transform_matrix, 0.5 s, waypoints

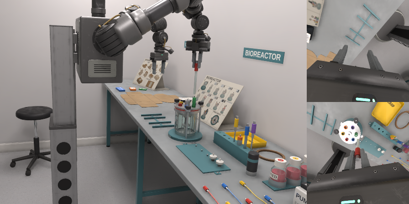R 529 -65 394, 0 0 -100, 70 -71 0, 16. L 455 306 307, 0 0 -100, -92 -39 0, 60. Base. Camera -116 -1385 552, 30 92 -24, 95 -30 5
right matrix: 0.710 0.705 0.005 0.529 0.705 -0.710 -0.001 -0.065 0.003 0.004 -1.000 0.394; gripper: 0.016
left matrix: 0.390 -0.921 -0.002 0.455 -0.921 -0.390 -0.001 0.306 0.000 0.002 -1.000 0.307; gripper: 0.060
base: 0.000 0.000 0.000

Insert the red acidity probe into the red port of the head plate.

right matrix: 0.701 0.713 0.002 0.478 0.713 -0.701 0.002 -0.014 0.003 0.000 -1.000 0.352; gripper: 0.008
left matrix: 0.390 -0.921 -0.001 0.455 -0.921 -0.390 -0.001 0.306 0.001 0.001 -1.000 0.307
